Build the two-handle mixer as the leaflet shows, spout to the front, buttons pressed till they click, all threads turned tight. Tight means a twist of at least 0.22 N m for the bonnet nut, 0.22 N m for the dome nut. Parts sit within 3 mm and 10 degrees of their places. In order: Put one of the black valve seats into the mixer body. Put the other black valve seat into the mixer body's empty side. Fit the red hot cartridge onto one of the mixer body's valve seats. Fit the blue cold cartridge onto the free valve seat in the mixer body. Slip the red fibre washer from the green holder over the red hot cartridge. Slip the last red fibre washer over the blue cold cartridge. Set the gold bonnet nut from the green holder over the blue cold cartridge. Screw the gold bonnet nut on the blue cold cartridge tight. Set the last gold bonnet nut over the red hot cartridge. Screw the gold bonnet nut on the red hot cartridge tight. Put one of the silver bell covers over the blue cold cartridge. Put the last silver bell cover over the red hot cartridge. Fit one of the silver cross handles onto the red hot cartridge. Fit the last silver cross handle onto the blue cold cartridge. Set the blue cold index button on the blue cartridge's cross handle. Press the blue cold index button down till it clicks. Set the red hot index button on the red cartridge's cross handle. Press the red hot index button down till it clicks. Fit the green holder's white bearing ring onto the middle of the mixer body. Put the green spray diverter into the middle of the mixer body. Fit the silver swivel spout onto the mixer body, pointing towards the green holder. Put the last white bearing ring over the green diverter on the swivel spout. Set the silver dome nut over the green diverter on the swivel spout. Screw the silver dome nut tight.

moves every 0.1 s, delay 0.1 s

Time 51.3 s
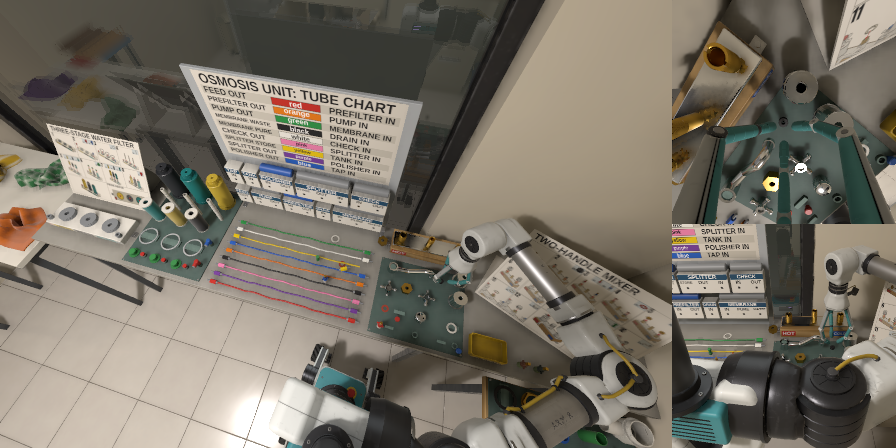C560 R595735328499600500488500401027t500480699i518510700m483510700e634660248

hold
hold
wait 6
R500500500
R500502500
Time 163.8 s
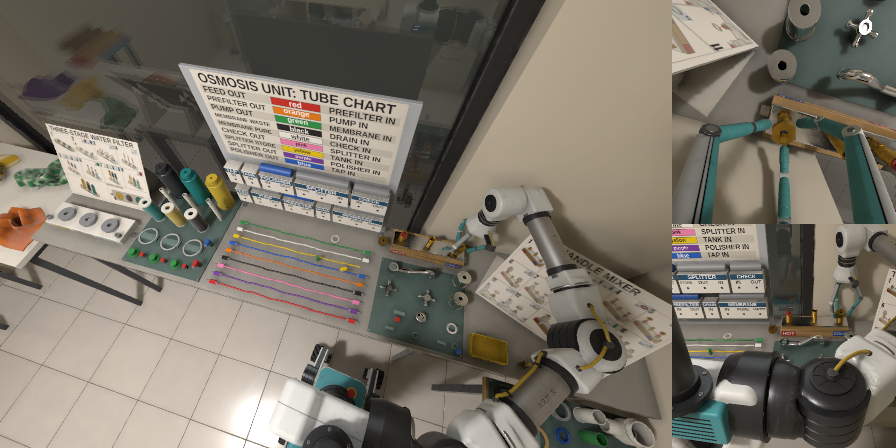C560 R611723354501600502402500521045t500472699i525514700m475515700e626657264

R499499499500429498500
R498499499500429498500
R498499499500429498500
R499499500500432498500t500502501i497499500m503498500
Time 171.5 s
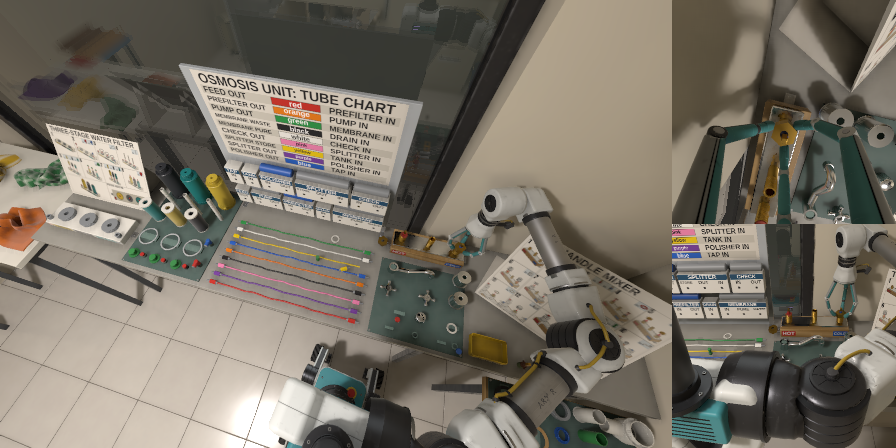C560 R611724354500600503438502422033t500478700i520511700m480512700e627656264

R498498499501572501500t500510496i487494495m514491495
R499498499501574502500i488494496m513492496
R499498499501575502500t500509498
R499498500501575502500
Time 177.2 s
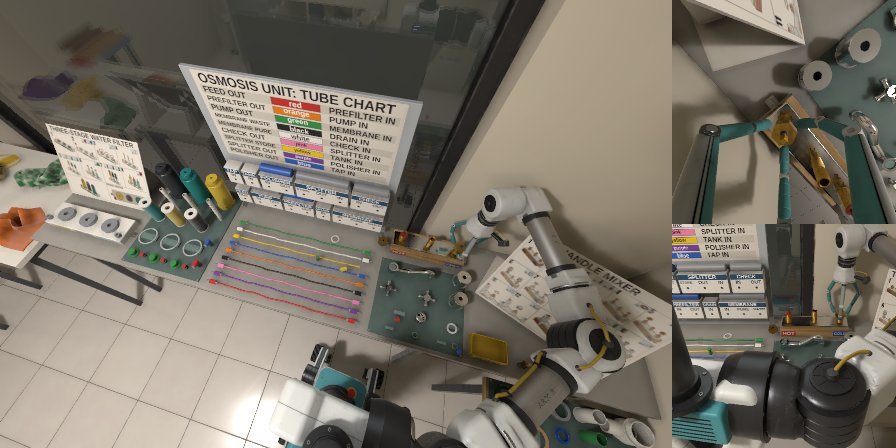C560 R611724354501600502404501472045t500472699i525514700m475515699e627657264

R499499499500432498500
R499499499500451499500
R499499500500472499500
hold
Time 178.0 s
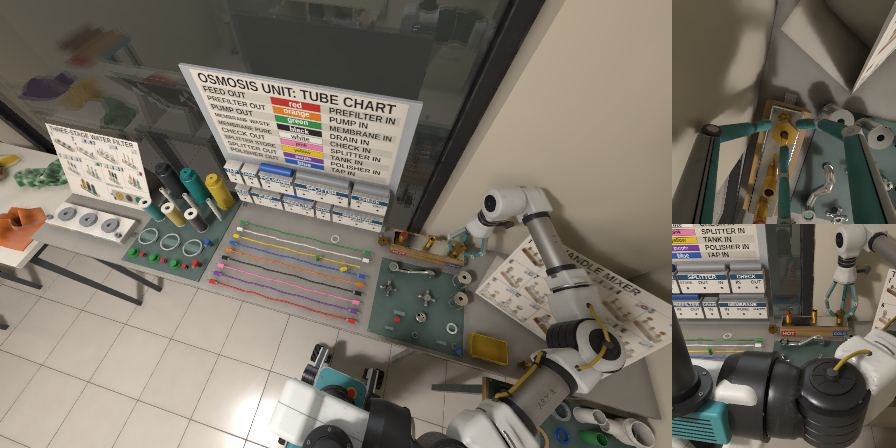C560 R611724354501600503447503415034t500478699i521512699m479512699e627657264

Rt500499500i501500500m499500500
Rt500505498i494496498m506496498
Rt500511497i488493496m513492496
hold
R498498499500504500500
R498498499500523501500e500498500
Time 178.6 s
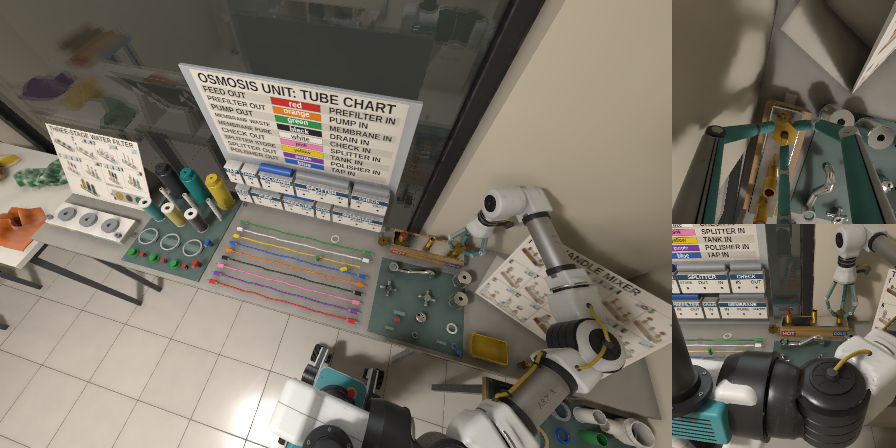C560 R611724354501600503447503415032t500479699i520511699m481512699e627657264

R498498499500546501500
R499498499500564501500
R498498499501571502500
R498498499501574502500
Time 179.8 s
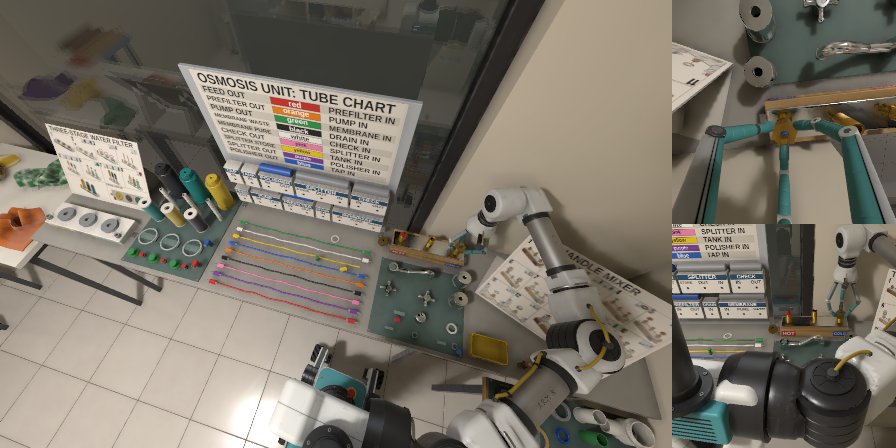C560 R611724353501600503450498587031t500479699i520511699m481511699e626657264

R498498500500503500500
hold
hold
R498498500500501500500t500505499i494497498m506496498
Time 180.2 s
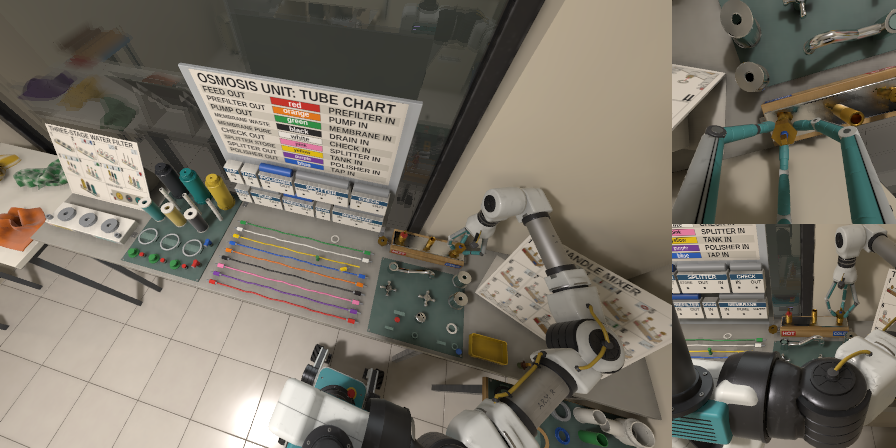C560 R611724353501600502453498588032t500478699i519511699m480511699e626657264

Rt500501500i501500500m500501500
R498498500500495500500t500499500i501501500m499501500e500498499
R499499500500486500500t500499500i501501500m499501500
R499499499500467499500t500498500i502501500m498501500
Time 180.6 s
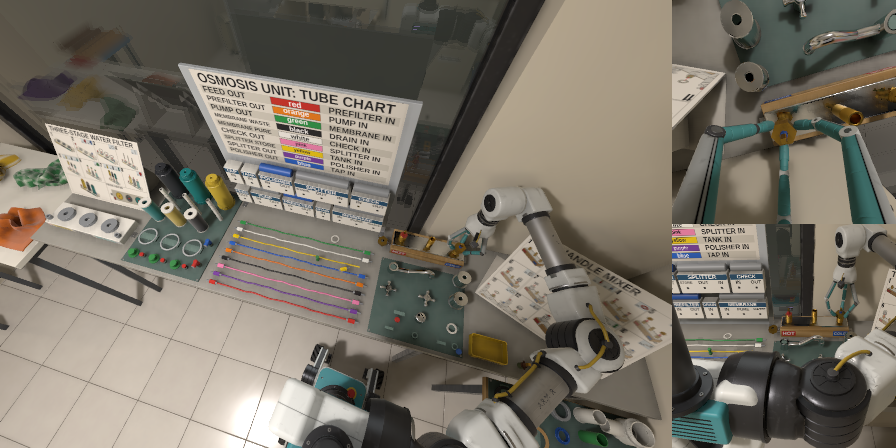C560 R611723354501600502449498586035t500476700i521512699m479512699e626657264

R499500499500450499500t500498500i503502500m497501500
R499499499500437498500t500496500i504502500m496502500
R499499499500432498500t500496500
R499499499500430498500
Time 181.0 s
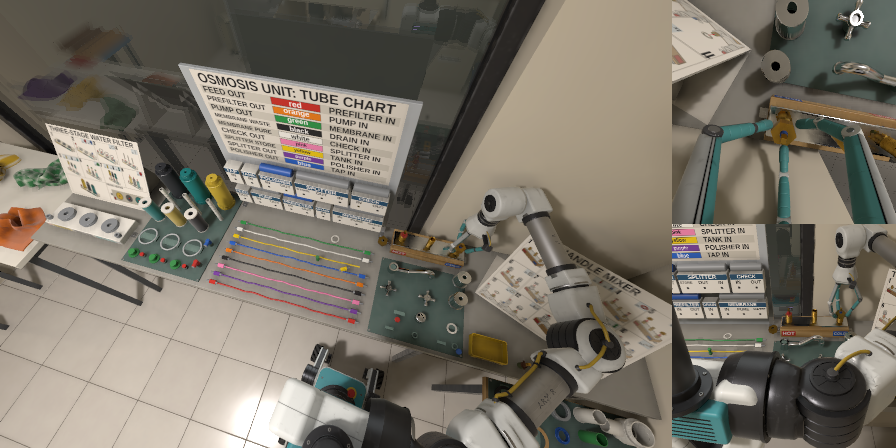C560 R611724354501600503409499541043t500472700i525514699m475514700e626657264

R499499499500433498500
R499499499500451499500
hold
hold
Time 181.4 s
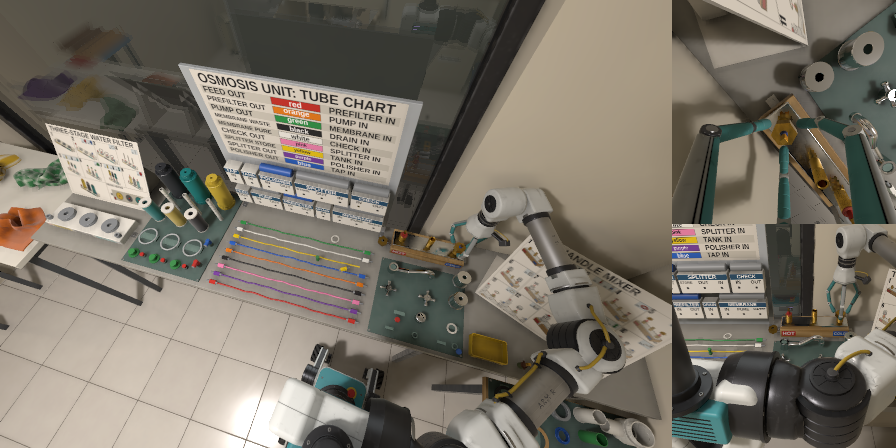C560 R611724354500600503402501482045t500471700i525514699m475514700e627657264

R499498499500497499500t500503500i498499500m503499500
Rt500508500i493496500m507496500
Rt500502499i497499499m503498499
R498499500t500507498i491495498m509495498
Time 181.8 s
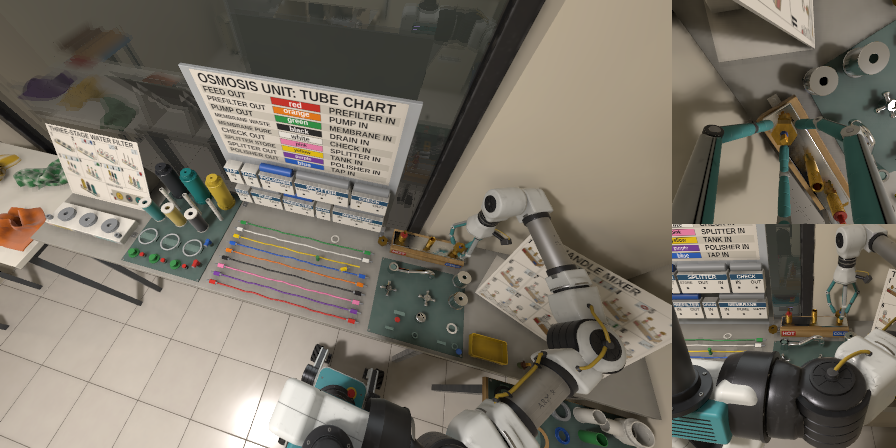C560 R611724353501600503402501479034t500477699i521511699m479512699e627657264

Rt500504500i497499500m500499500
Rt500503501i502501501m499501501
Rt500501500i496498499m504498499
Rt500505498i489494497m511494497
R498499499500504500500i491495497m509494497
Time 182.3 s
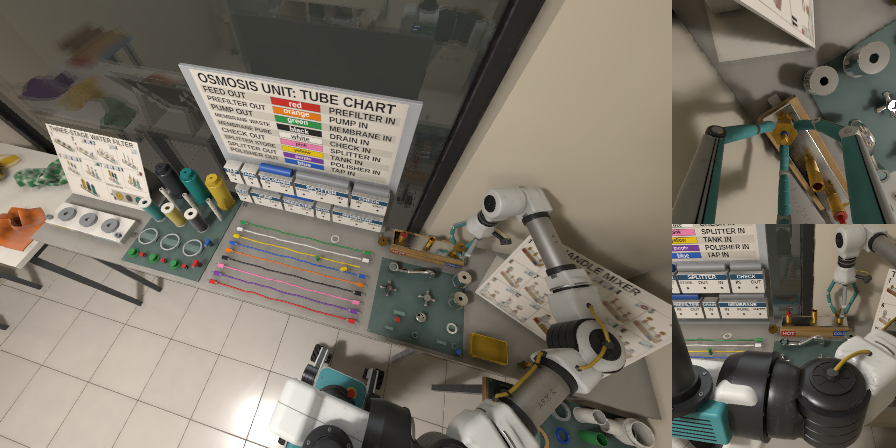C560 R611724354501600503402501479032t500478699i520511699m481511699e627657264

R499498499500521501500t500506498i490495497m509494497
R499498499500541501500t500507498i490495497m510494497
R499498499500557502500t500508498i489495497e500499500
R499498499500564501500
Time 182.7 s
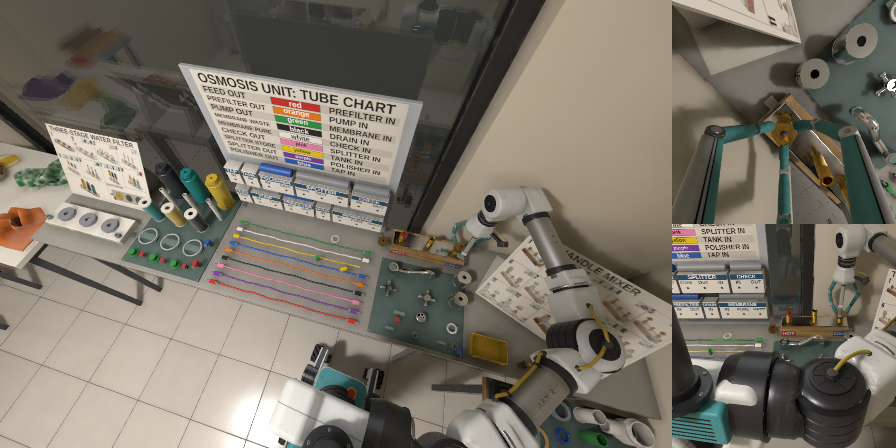C560 R611724353501600502403500523031t500478699i519510699m481511699e626657264

R499498499501566501500i488494496m511493496
R498498499501567501500m511492496
R498498499501567502500
R498498499501563502500t500508498m512492496
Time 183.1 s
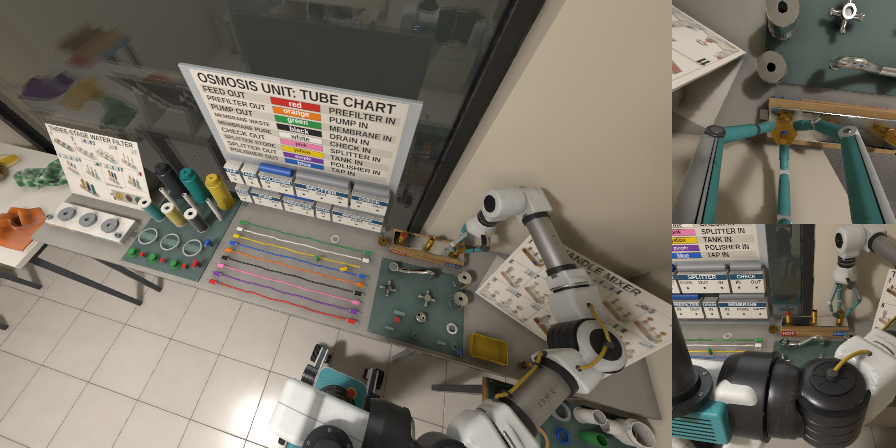C560 R611724353501600503444498583031t500479699i519510699m481511699e627656264

R499498499500546502500i487493496
R499498499500526501500t500507498i490495497m509494497
R498498499500511500500t500502499i497498499m503498499
Rt500499500i500501500m499500500
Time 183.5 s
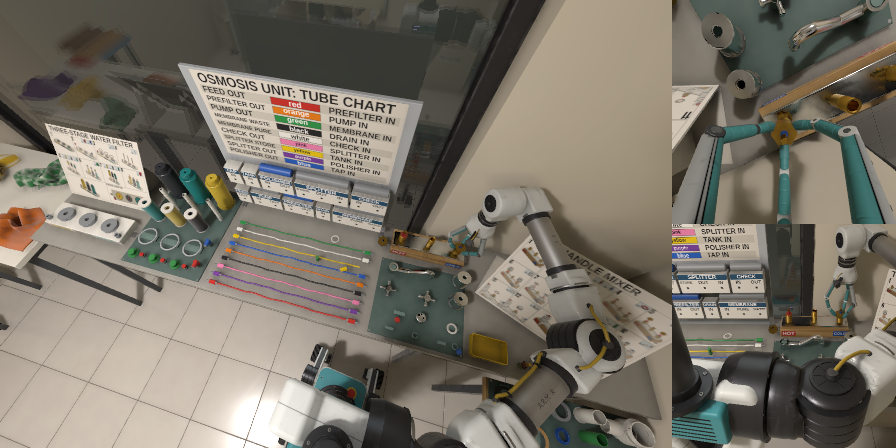C560 R611724353501600502472498596032t500478699i520510699m481512699e626657264

R498498499500496500500t500498500i501501500m498500500
R498499500500486500500t500498500i501501500m498500500
R499499500500467499500t500498500i502501500m498500500
R499499500500449498500t500497500i503502500m497502500
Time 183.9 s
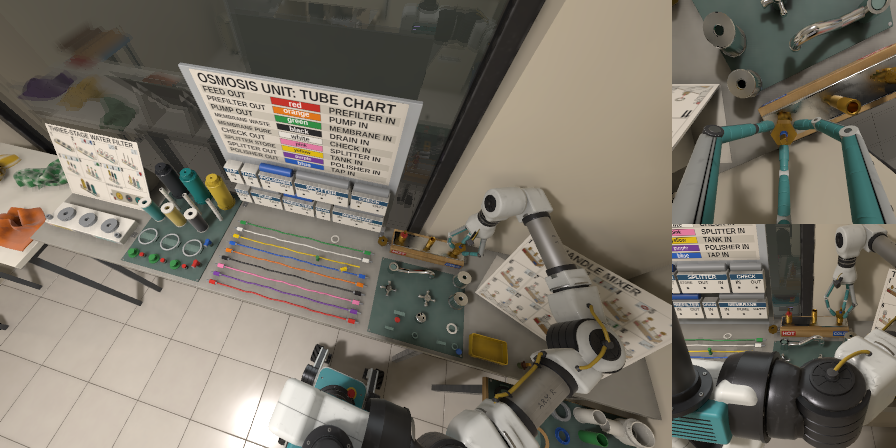C560 R611724353500600502460498591036t500476699i521511699m479512699e626657264

R499499499500436498500t500497500i503502500m497502500
R499499499500431498500t500497500i502502500m497502500
R499499499499430498500t500498501
R499499499499429498500i501501500e499498501
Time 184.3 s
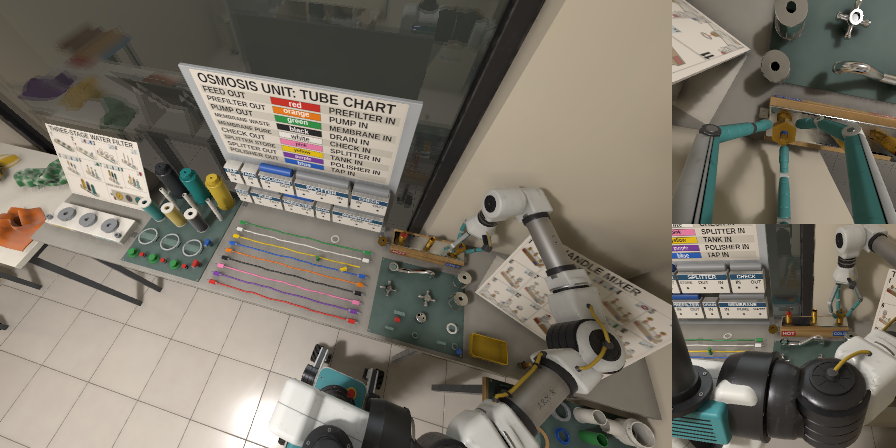C560 R611724353501600503409499541043t500472699i524514699m475514699e627657264

R498498499499429498500
R498498499500429498500
R498498499500429498500
R499499500500432498500
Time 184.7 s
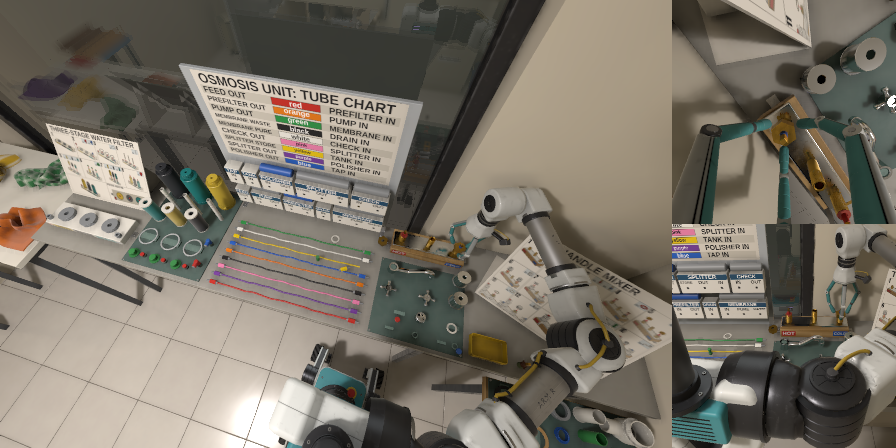C560 R611724354501600502407501464044t500471700i525514699m475514699e627657264

R499499500500451499500
R499499500500472499500
hold
Rt500503500i498499500m502499500
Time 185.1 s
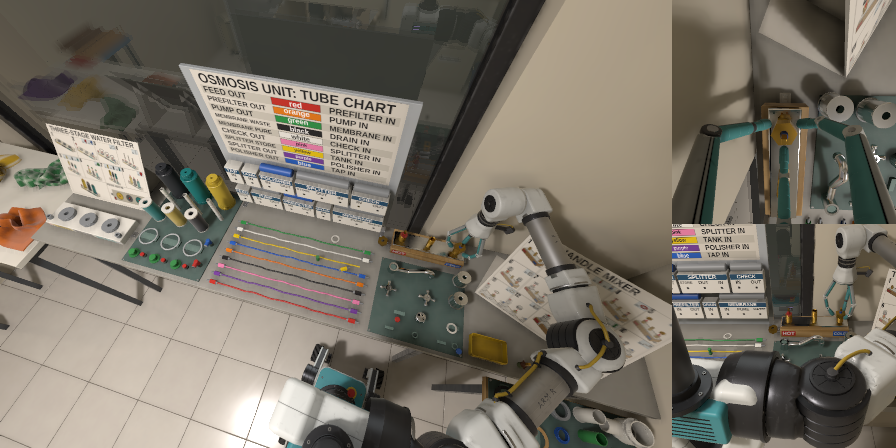C560 R611724354501600503431502428045t500471700i525514699m475514699e627657264

R498498499t500505500i493496500m507496500
Rt500505500i491495500m509495500
Rt500505500i496498500m504498500
Rt500505500i501501500m499500500
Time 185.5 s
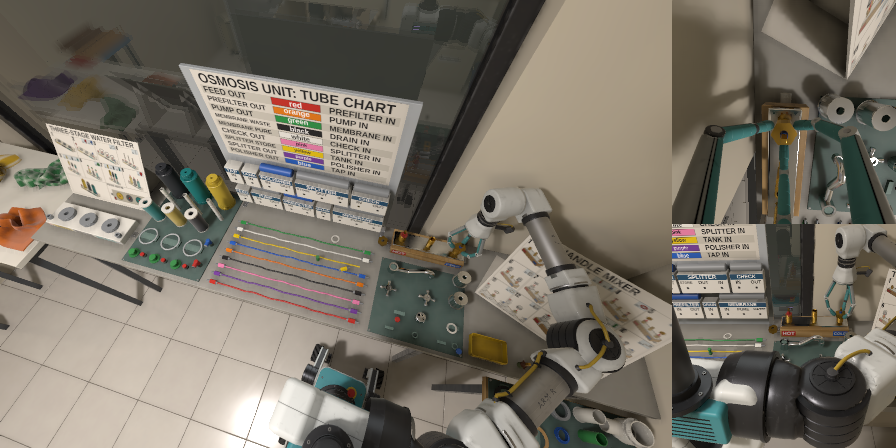C560 R611724354501600503431503428033t500478700i521512700m480512700e627657264

Rt500504498i495497498m505497498
Rt500508497i487493496m513493496
Rt500513495i481489493m520489493
R499498499500504500500i482490494
R499498499500523501500
R499498499500546501500
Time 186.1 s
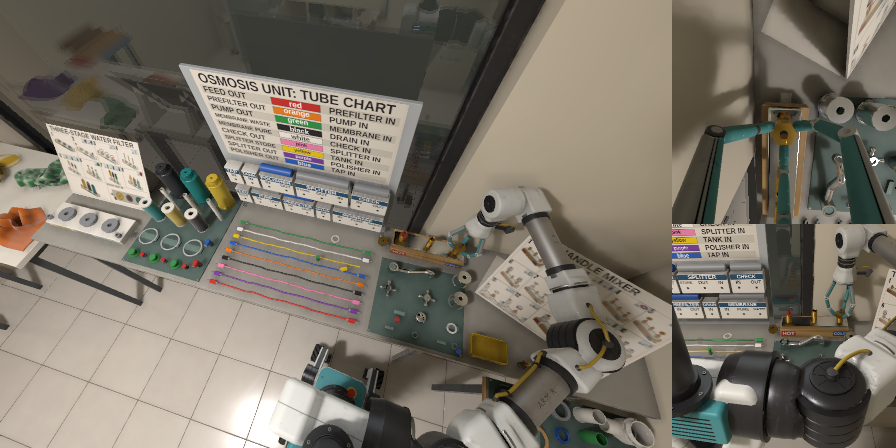C560 R611724354501600503429502429030t500479699i519510699m482511699e627657264

R499498499500564501500i482492494
R499498499500572501500m517488494
R499498499501574502500i480494494m516487494e500499501
R498498498501572502500i479496494m514484494
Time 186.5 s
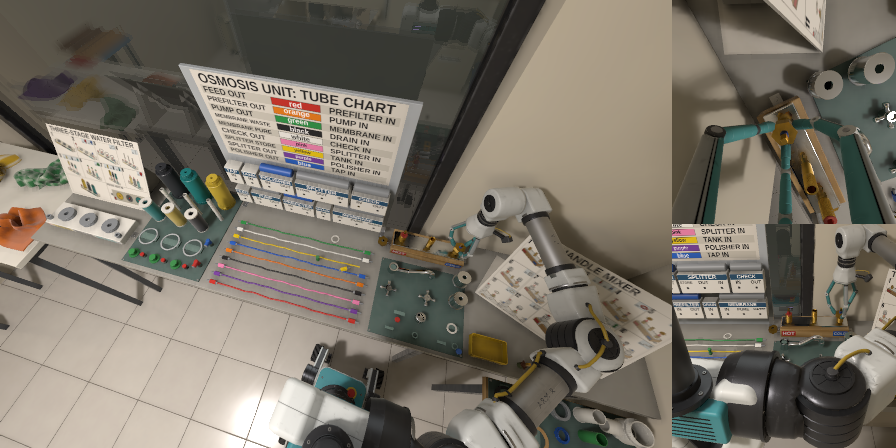C560 R611724354501600502401501489030t500479699i521507699m485514699e626657264

R499498499500483499500i477499494m511481494
R498498499i476502494m509478494
Ri475504494m508476493
R498498500500471499500
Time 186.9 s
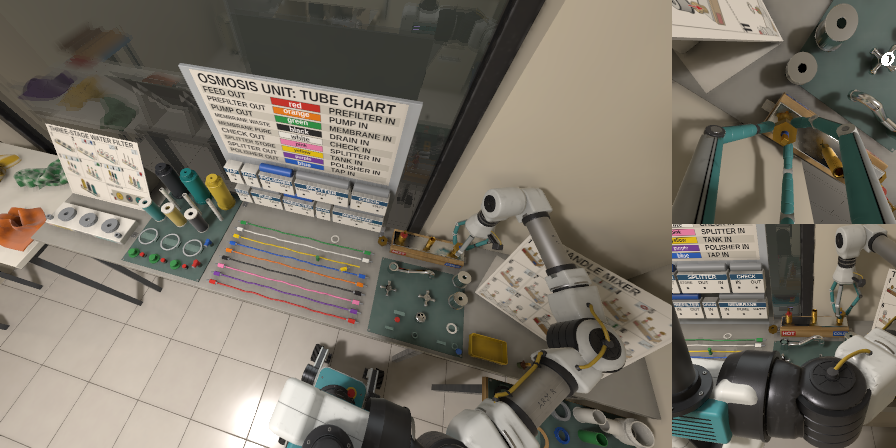C560 R612724353501600502400501492030t500478698i518510699m481511699e627657264

Ri481497494m515483493
Rt500518495i476491491m525480489
Rt500525491i468485486m535476483
R499498501t500526491i467485485
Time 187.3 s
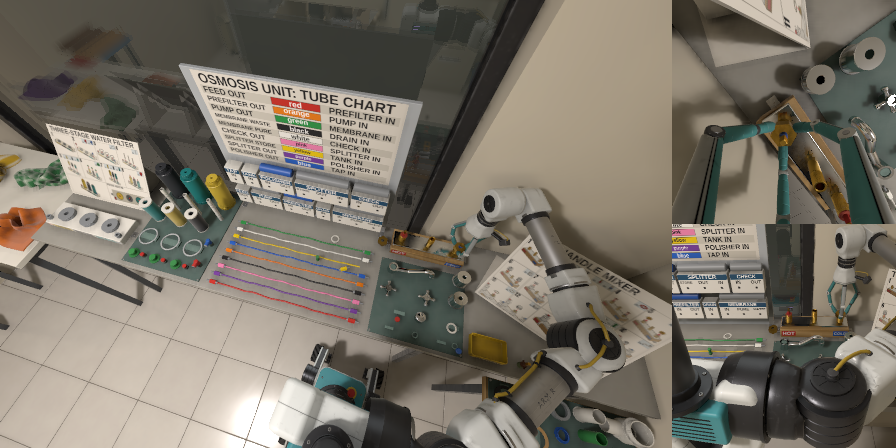C560 R611724354501600502401501484029t500480698i516511699m480510699e626657264

R498498500500501500500t500525491m535476482
R498498499500505500500
R498498499500513500500m534476484
R498498499501520500500
R498498499501524501500
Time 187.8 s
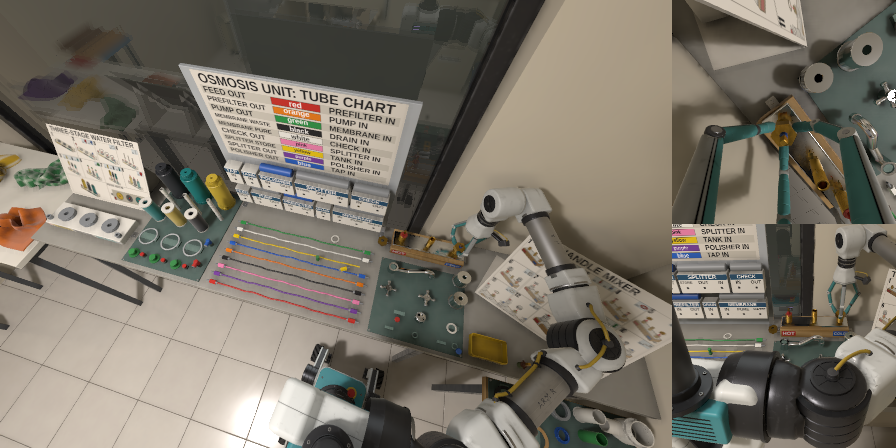C560 R611724353501600502400501495029t500479698i518510699m481512699e626657264

R498498499500526501500i465487486m533474483
R499498498500527501500i463489485m531472483
R498498498500524500500i461491485m529470483
R498498498500496500500i460493485m528468483
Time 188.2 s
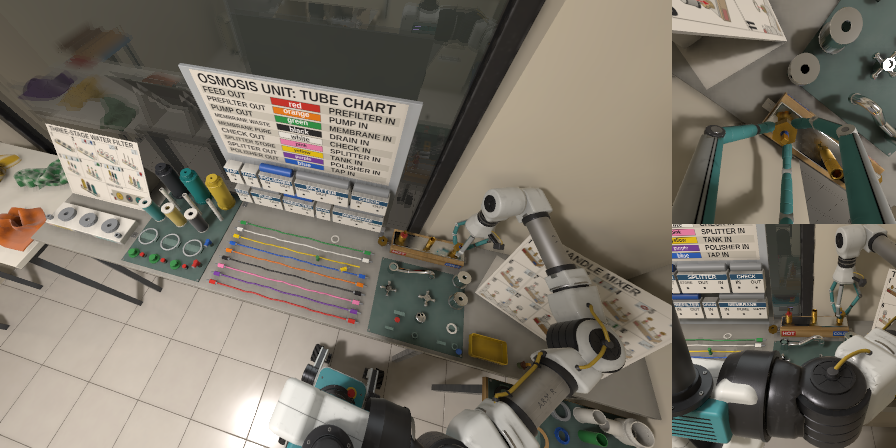C560 R611724353501600503403500524030t500479698i521507699m485515699e626657263

Ri459494484m526467483
hold
Ri460494484m527468483
hold
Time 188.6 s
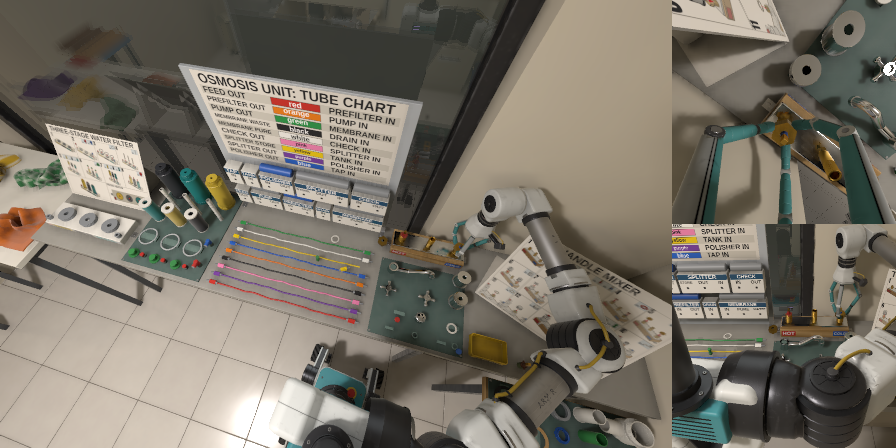C560 R611724353500600502401500511029t500479698i519509699m483513699e626657264

R499498499500499499500t500518495i473492491m522480490
R499498500500493499500t500505499i492498498m506493498
R499498500500488499500t500499500i501500500m499500500
Rt500499500i501501500m499500500
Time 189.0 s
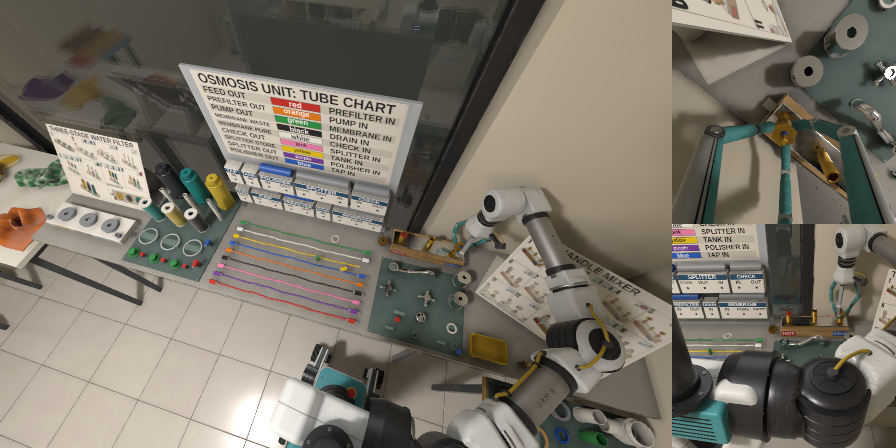C560 R611724354501600502400501503033t500478699i520510699m481513700e627657264

R499499500500494500500t500498500i501501500m499501500
Rt500498500i502501500m499501500
Rt500496500i503501500m497502500
Rt500498500
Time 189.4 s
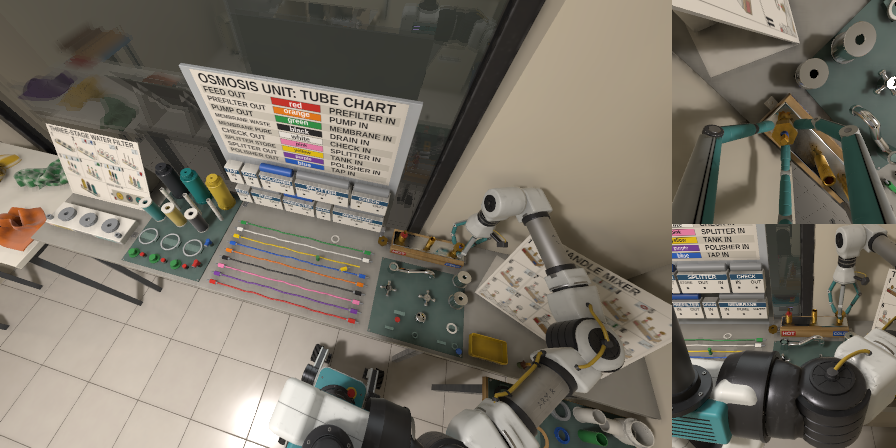C560 R612724354501600502400501499039t500474699i523511699m479515700e626657264

Rt500498500i503502500m496501500
Rt500499501i501502500
R499498499t500498501i501502500m498499500
R499490499
R499477499t500499500i500501500m499499500
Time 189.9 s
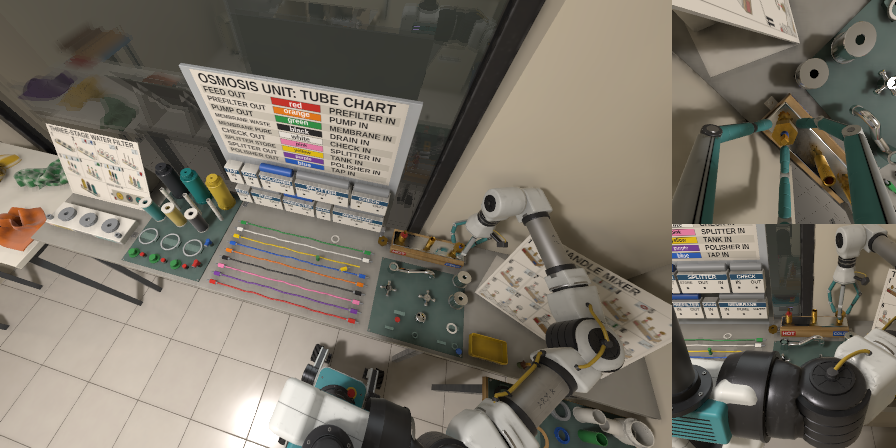C560 R612724354501600502400501499044t500472700i525514699m476515700e626657264

R494465500501498500500t500499500
R488458500502494500500
R472462500504489499500
R454471500505483499500
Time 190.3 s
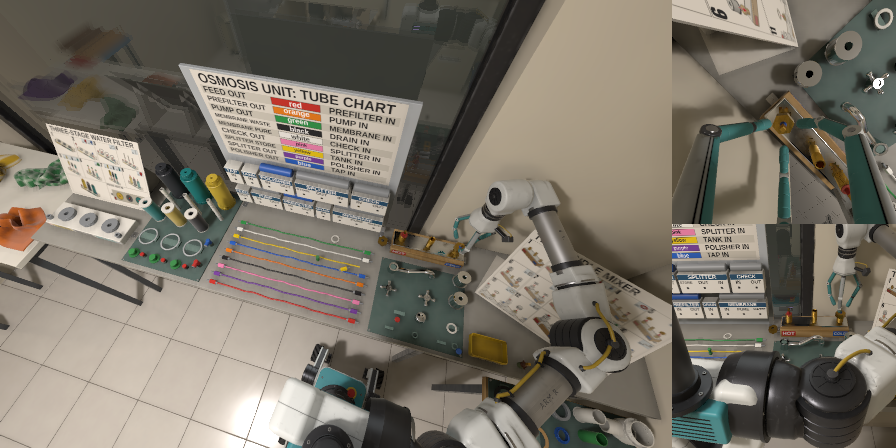C560 R607711354501600505400501492045t500471700i525514699m475514700e626652264

R438483498506480499500
R430493494506479499500
R428501490506480500500
R428506486506481500500
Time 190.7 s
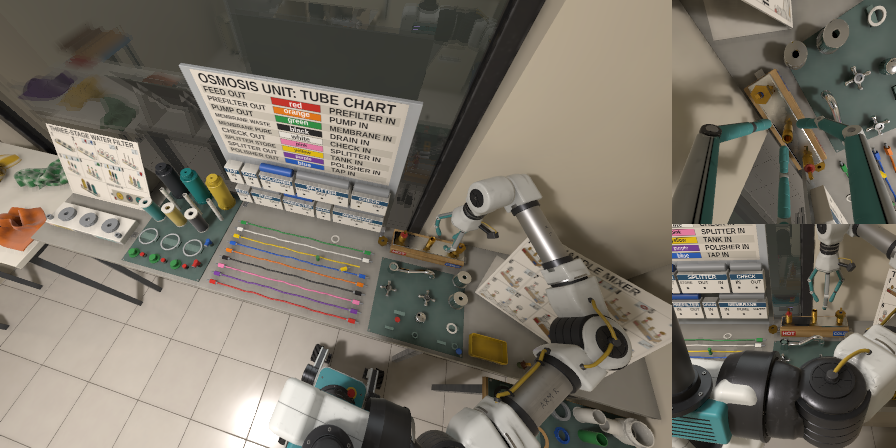C560 R586709353500599512405504470045t500471700i525514699m475514700e625651266

R429511485506481500500e495506508
R429515486505481500500e493507511
R431520492505481500500e489509516
R434525500505481500500t500501500m501500500
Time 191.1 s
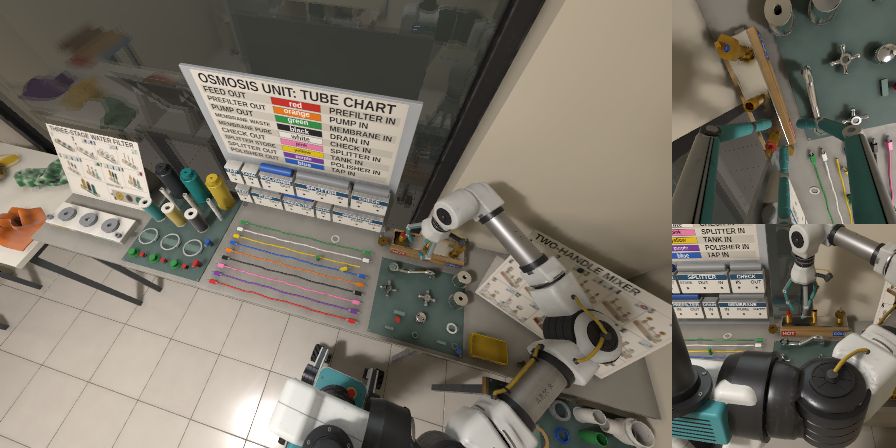C560 R566713350498598517412507453045t500471700i525514699m475514700e623653270

R442531514506481500500i499500500
R452536528505483500500
R465538540505485500500
R478538545504488500500
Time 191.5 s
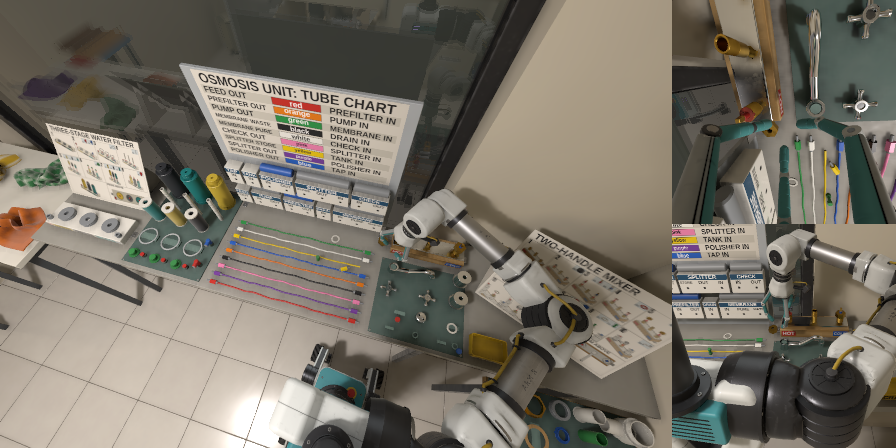C560 R548726360494597522424510435043t500472699i524514699m476514700e616659279

R488535540503491500500
R495530528
R498521515502497500500
hold
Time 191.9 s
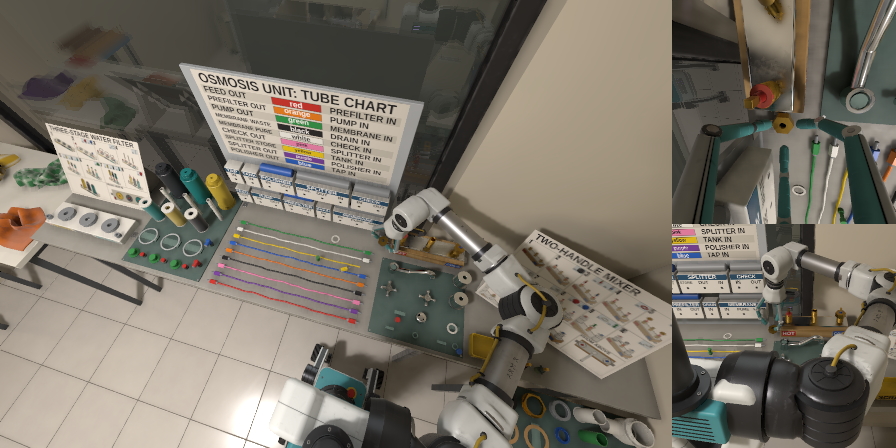C560 R546735368493597523429511431043t500472699i524514699m476514700e610665284

hold
hold
R499500500
R499505501500499499500
